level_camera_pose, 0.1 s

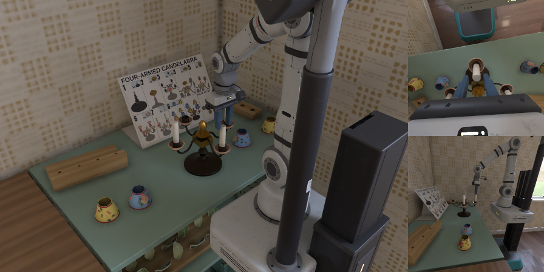R 60 681 1075, -1 100 0, -80 -1 -60, 34. Base. Camera 928, 0 56 83, 100 1 0
R515670519499600500420499440034 B500500500

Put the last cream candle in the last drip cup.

R516660525498600502420500441039
